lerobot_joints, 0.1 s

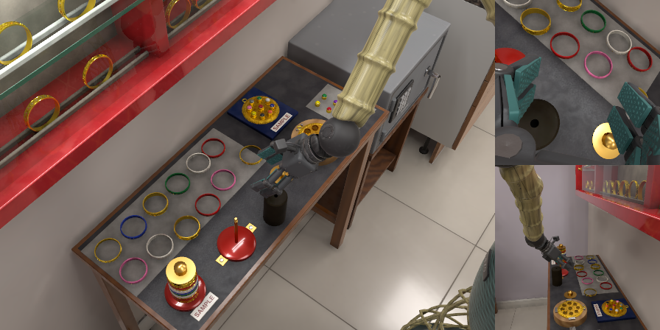R joints 134 32 33 131 43 45 110, 697 -126 131, 66 11 -74, 17 -99 0, 86. Torso joints 595. Base. Camera 479 608 1193, 20 -56 -80, -94 -34 0
{"j1.pos": 133.7, "j2.pos": 32.2, "j3.pos": 32.8, "j4.pos": 131.4, "j5.pos": 42.6, "j6.pos": 44.6, "j7.pos": 110.1, "grip.pos": 77, "t1.pos": 594.6, "forward.pos": 0.0, "left.pos": 0.0, "turn_left.pos": 0.0}

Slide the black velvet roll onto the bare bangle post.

{"j1.pos": 134.1, "j2.pos": 30.9, "j3.pos": 33.7, "j4.pos": 133.0, "j5.pos": 42.9, "j6.pos": 46.1, "j7.pos": 112.0, "grip.pos": 77, "t1.pos": 594.8, "forward.pos": 0.1, "left.pos": 0.0, "turn_left.pos": 0.0}
